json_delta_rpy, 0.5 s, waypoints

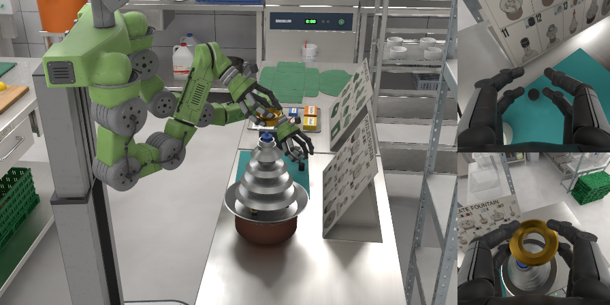R 498 -61 436, 71 -38 -59, -47 -88 1, 40, tips 18 -28 147, 18 28 147, -18 34 147, -18 -34 147. L 664 323 73, 52 -53 -67, -71 -71 0, 29, tips 19 23 147, 18 -23 147, -18 -23 147, -18 23 147. Base. Camera 365 -1576 1149, 0 87 -48, 100 -2 -3

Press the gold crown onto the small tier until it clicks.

{"right": {"position": {"x": -1.0, "y": 34.0, "z": -51.9}, "rotation": {"roll": 0.3, "pitch": -0.3, "yaw": 6.5}, "thumb": {"thumb_x": 0.0, "thumb_y": 0.1, "thumb_z": 0.0}, "index": {"index_x": 0.0, "index_y": -0.7, "index_z": -0.1}, "middle": {"middle_x": 0.0, "middle_y": -17.8, "middle_z": -3.9}, "ring": {"ring_x": 0.0, "ring_y": 17.7, "ring_z": -3.9}}, "left": {"position": {"x": -0.3, "y": -0.6, "z": 0.0}, "grip": 0.24, "thumb": {"thumb_x": 0.0, "thumb_y": 0.2, "thumb_z": 0.1}, "index": {"index_x": 0.0, "index_y": -0.4, "index_z": 0.1}, "middle": {"middle_x": 0.0, "middle_y": -0.4, "middle_z": 0.1}, "ring": {"ring_x": 0.0, "ring_y": 0.4, "ring_z": 0.1}}, "base": {"forward": -0.1, "left": -0.4, "turn_left": 0.0}}
